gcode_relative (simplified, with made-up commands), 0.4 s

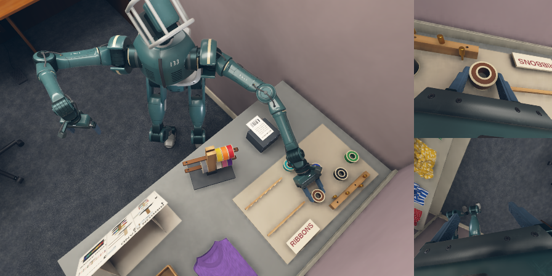R 433 -318 162, 0 0 -100, 0 -100 0, 110. L 628 731 33, 69 54 -48, 62 -79 0, 58. Base. Camera 935 273 1274, -41 -4 -91, -6 100 -1

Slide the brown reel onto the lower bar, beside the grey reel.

T2 G91 G1 X5.2 Y-35.4 Z51.8 A4.0 B2.1 C-1.4 S50.8
